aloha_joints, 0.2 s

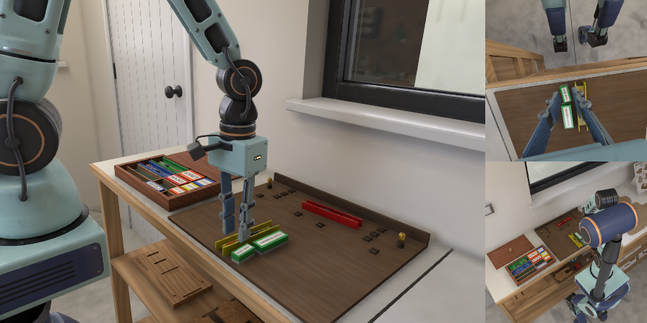R joints 18 13 -5 134 2 33 -30, 336 -124 85, -1 0 -100, -12 99 0, 29. Torso joints 343. Base. Camera -46 -588 433, 61 72 -34, 76 -65 1
[0.306, 0.227, -0.084, 2.344, 0.033, 0.578, -0.532, 0.21, 0.343, 0.000, 0.000, 0.000]

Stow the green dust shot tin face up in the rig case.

[0.309, 0.240, -0.089, 2.345, 0.027, 0.561, -0.534, 0.21, 0.343, 0.000, 0.000, 0.000]
